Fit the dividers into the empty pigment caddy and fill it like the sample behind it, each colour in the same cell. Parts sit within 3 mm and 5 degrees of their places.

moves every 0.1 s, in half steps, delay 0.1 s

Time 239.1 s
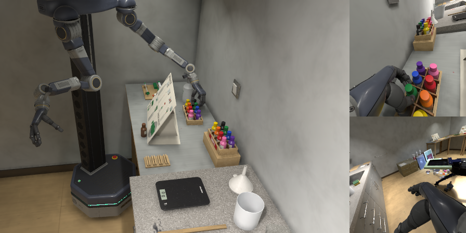C532 R373704521565564460447500415096t515488623i521606624m504606625r487607622l472604602e394689627 L550743678483595473419502559030t515476625i524431625m506431626r490458558l478459553e478669748

Lr500500504
Lr500500502l500500502
Lr500500502
Lr500500502
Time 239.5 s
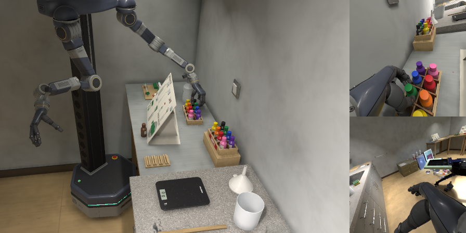C532 R373704521565564460447500415096t515488623i521606624m504606625r487607622l472604602e394689627 L550743678483595473419502559031t515476624i524430625m506430626r490459564l478460557e478669749

Lr500500502l500500502
L498494501
L498478501r500501501e506488510
L497460503500502500500t500504500i500496500m500496500l501501501e507480520
L494444505500506500500t500509500i500490500m500491500e505474527
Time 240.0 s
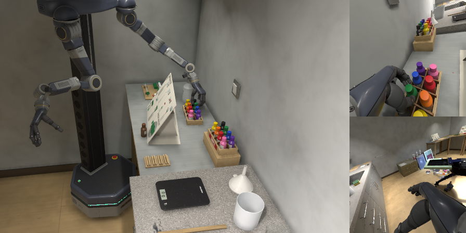C532 R373704521565564460447500415096t515488623i521606624m504606625r487607622l472604602e394689627 L550741678483595473419502559031t515476624i524430625m506430626r490459566l478460559e478668750

L489432509500512500500t500509500e502472530
L486422515500518500500e501470531
L483416520500522500500e504468531
L482414521498524501500e505464530
